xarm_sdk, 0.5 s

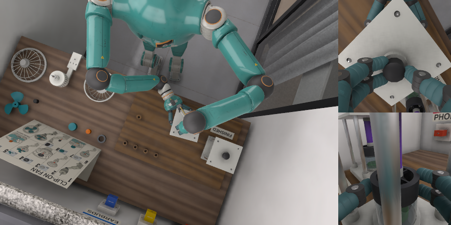R 509 210 91, 74 67 -6, 67 -74 1, 52, tips 0 -34 145, 12 35 146, -12 35 146. L 514 214 214, 2 1 -100, -66 75 0, 17, tips 0 19 144, 12 -16 146, -12 -15 145. Base. Camera 542 138 1086, -7 -1 -100, -20 98 0
right.set_servo_cartesian([508.8, 210.1, 91.0, 173.0, -86.4, 48.9])
right.set_gripper_position(347)
right.move_thumb(0.0, -34.1, 144.6)
right.move_index(11.5, 34.6, 146.4)
right.move_middle(-11.5, 34.5, 146.2)
left.set_servo_cartesian([513.9, 214.4, 214.0, -179.8, 1.2, -138.8])
left.set_gripper_position(113)
left.move_thumb(0.0, 18.7, 144.4)
left.move_index(11.5, -15.5, 146.2)
left.move_middle(-11.5, -14.7, 144.9)
base.move(0.0, 0.0, 0.0)

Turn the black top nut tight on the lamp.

right.set_servo_cartesian([507.9, 209.9, 86.8, 173.9, -86.0, 48.0])
right.set_gripper_position(249)
right.move_thumb(0.0, 1.6, 131.0)
right.move_index(11.5, 4.7, 138.2)
right.move_middle(-11.5, 4.6, 137.2)
left.set_servo_cartesian([513.9, 214.5, 209.1, -179.9, 1.3, -137.2])
left.set_gripper_position(15)
left.move_thumb(0.0, -13.1, 126.7)
left.move_index(11.5, 11.8, 132.7)
left.move_middle(-11.5, 9.0, 133.7)
